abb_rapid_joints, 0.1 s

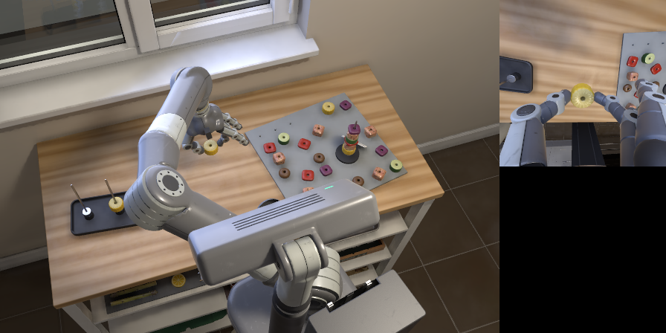R joints -55 54 -77 104 27 81 39, 588 -2 1043, -1 -11 -99, -14 -98 11, 38, tips 0 -32 175, 30 100 175, 0 29 178, -30 99 175. Torso joints 815. Base. Camera -228 314 2266, 48 -26 -84, -48 -88 0
MoveAbsJ [-55.2,54.0,-76.9,103.6,27.4,80.7,38.7], vmax, fine, tool0;
g_MoveTo 38.5;
Set_thumb [0.0,-32.5,175.4];
Set_index [30.3,99.8,174.7];
Set_middle [0.0,29.3,177.5];
Set_ring [-30.3,98.5,175.1];
Set_torso [815.3];
Set_base [0.0,0.0,0.0];

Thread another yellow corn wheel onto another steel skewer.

MoveAbsJ [-60.8,55.4,-78.8,100.3,25.4,87.0,46.8], vmax, fine, tool0;
g_MoveTo 24.0;
Set_thumb [0.0,-24.6,173.4];
Set_index [30.3,99.5,174.9];
Set_middle [0.0,19.0,175.1];
Set_ring [-30.3,98.7,175.1];
Set_base [0.0,0.1,0.0];
